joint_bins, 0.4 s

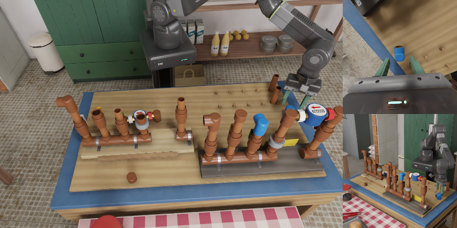R joints -38 65 47 0 68 -103, 642 368 91, 0 0 -100, -63 -78 0, 57. Torso joints 528. Base. Camera 1144 -236 763, -65 14 -75, 25 97 -3

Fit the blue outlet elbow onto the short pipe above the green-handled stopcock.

128 132 129 128 123 122 131 128 128 128 128
